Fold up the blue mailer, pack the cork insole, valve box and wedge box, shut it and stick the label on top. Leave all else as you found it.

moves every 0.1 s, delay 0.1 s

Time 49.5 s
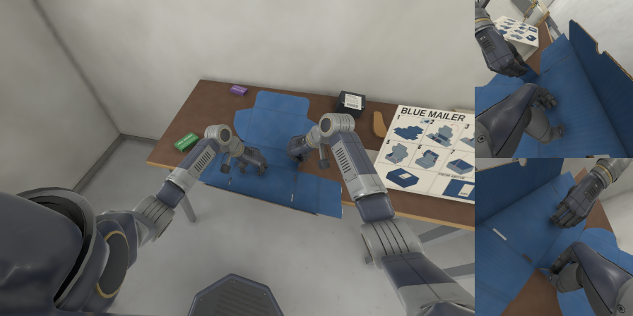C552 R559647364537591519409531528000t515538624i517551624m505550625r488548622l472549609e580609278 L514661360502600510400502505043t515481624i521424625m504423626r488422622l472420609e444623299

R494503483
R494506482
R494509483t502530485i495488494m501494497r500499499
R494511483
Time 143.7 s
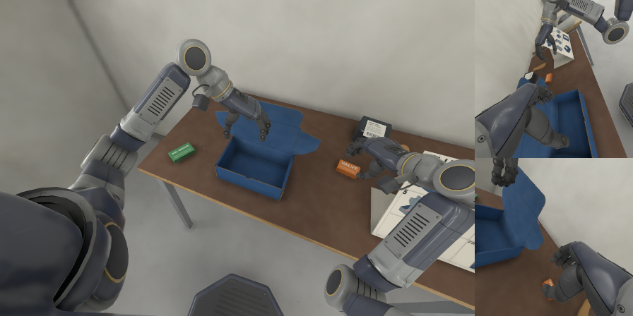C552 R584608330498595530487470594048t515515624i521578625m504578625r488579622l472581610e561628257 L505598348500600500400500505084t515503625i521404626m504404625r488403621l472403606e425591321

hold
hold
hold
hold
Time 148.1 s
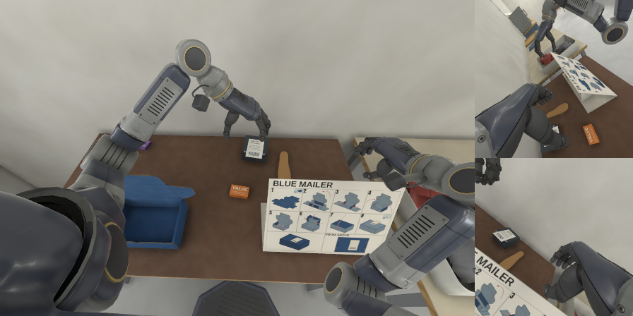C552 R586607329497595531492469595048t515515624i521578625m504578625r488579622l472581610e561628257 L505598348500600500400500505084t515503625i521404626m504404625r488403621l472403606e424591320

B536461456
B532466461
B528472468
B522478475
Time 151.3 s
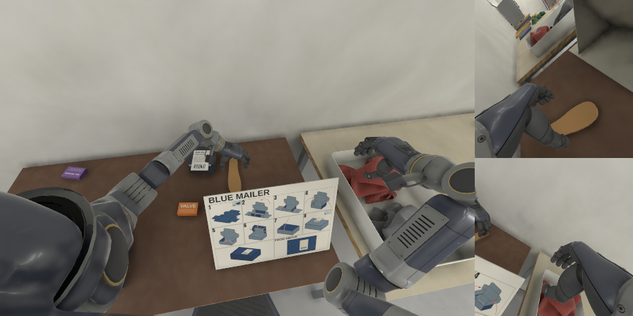C552 R586607330497595531492469595048t515515624i521578625m504578625r488579622l472581610e561628257 L496676375500600500400500490084t515503625i521404625m504404625r488403621l472403606e434613309

L497527504
L499508500
hold
hold
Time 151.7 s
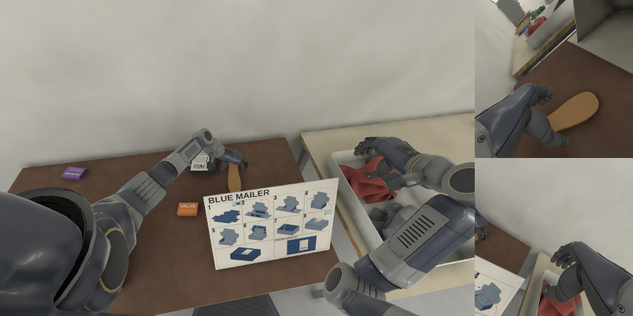C552 R586607330497595531492469595048t515515624i521578625m504578625r488579622l472581610e561628257 L495683376500600500401500490084t515503625i521404625m504404625r488403621l472403606e437613309

hold
hold
L500498500
hold
L500498499
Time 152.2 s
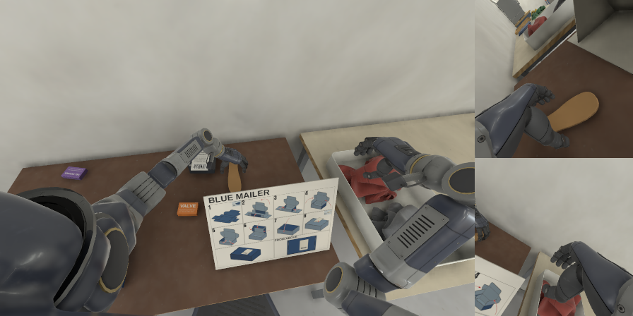C552 R586607330497595531492469595048t515515624i521578625m504578625r488579622l472581610e561628257 L495683376500600500401500490084t515503625i521404625m504404625r488403621l472403606e437613309

hold
hold
hold
L500509498t500492500i500508500m500508500r500509500l500507503
L500519498t500489500i500512500m500512500r500513500l500511503
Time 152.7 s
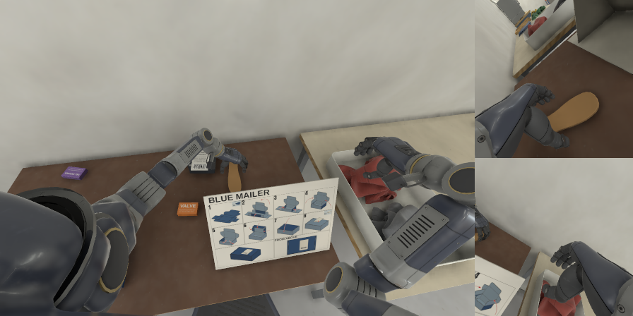C552 R586607330497595531492469595048t515515624i521578625m504578625r488579622l472581610e561628257 L495684376500600500401500490081t515501625i521405626m504405625r488405621l472404607e438613309

L501519498t500489500i500511500m500512500r500513500l500511503
L500514499t500490500i500511500m500512500r500512500l500512501
L500507499t500490500i500512500m500512500r500512500l500512500
Lt500490500i500512500m500511500r500510500
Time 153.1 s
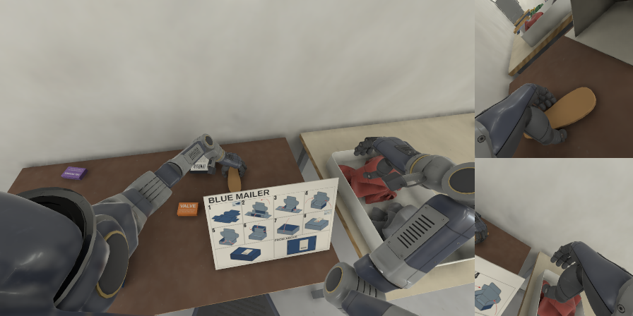C552 R586607330497595531492469595048t515515624i521578625m504578625r488579622l472581610e561628257 L495691376500600500401500490056t515489625i521419626m504419626r488420621l472418610e441613310

Lt500502500i500500499m500505500r500501500l500503500
L499500499t500497499i500501499m500500499r499500500l500502500
Lt500490499i500503499m500500499l500501500
Lt500484498i500507499m500501499r500502500
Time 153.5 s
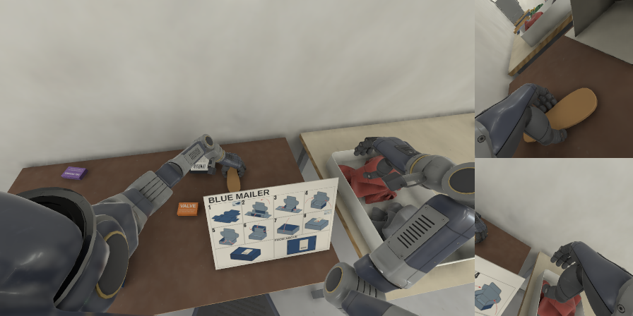C552 R586607330497595531492469595048t515515624i521578625m504578625r488579622l472581610e561628257 L495691376500600500401500490051t515489624i521422625m504423625r487424622l472425609e442613310

Lm500502500
Lt500484498i500510499m500505499l500502500
hold
Lr500503499
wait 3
L500498499
L500493499e495497502
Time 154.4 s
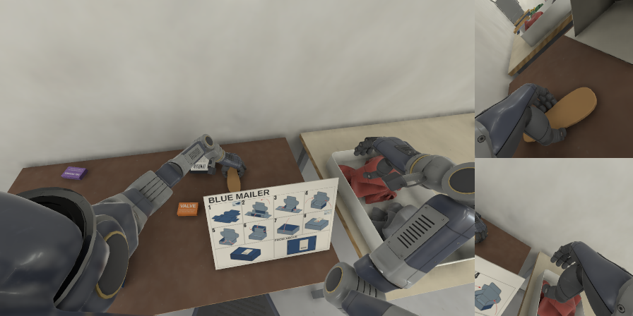C552 R586607330497595531492469595048t515515624i521578625m504578625r488579622l472581610e561628257 L495691376500600500401500490050t515488624i521423625m504423625r487424621l472427609e442613310

L500483499
L500466498500498500500
L501451497500495500500
L503444495500492500500
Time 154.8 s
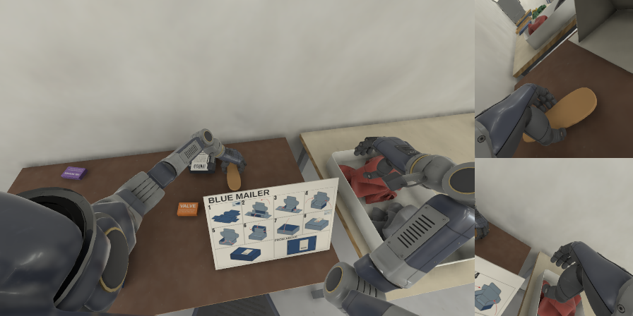C552 R586607330497595531492469595048t515515624i521578625m504578625r488579622l472581610e561628257 L495680376500600500401500487050t515488624i521423625m504423625r487424621l472427609e437613309

L505443494500489499500e481497495
L507444494500487499500e484495497
L508444494500486499500e488494500
L509445493500486499500e491493503
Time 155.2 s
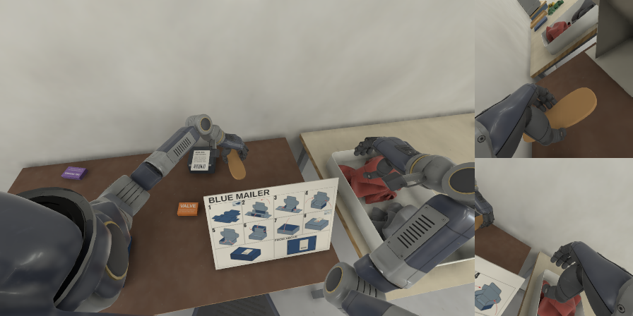C552 R586607330497595531492469595048t515515624i521578625m504578625r488579622l472581610e561628257 L498653374501600501405502468050t515488624i521423625m504423625r487424621l472427609e427612306

L510446492500486499500
L514447488500486499500
L518449485500485499500
L522451483500485499500
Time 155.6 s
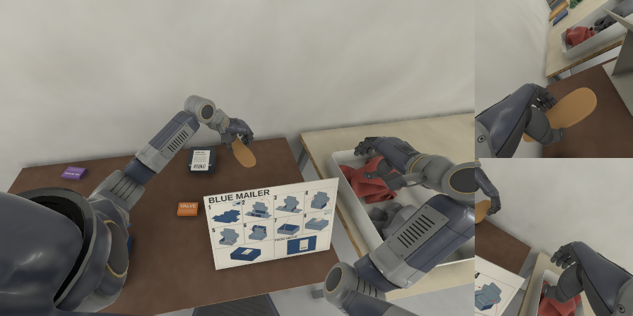C552 R586607330497595531492469595048t515515624i521578625m504578625r488579622l472581610e561628257 L504630369502600502415503448050t515488624i521423625m504423625r487424621l472427609e426608309

L524453481500485499500
L525453480500485499500e514480523
L525453480500485499500e518475526
L525453481500484499500e524471527
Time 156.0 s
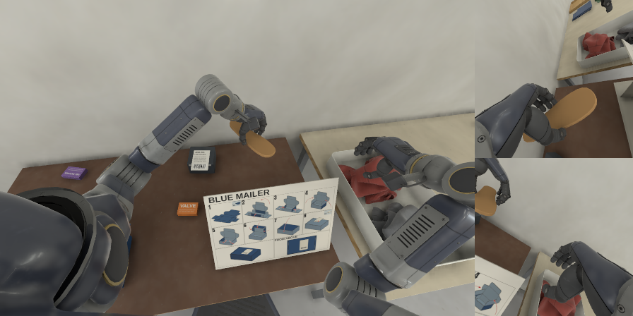C552 R586607330497595531492469595048t515515624i521578625m504578625r488579622l472581610e561628258 L513612362503600503427504432050t515488624i521423625m504423625r487424621l472427609e430603316

L523456482501485499500
L514472488500491499500
hold
L499499499500500500500
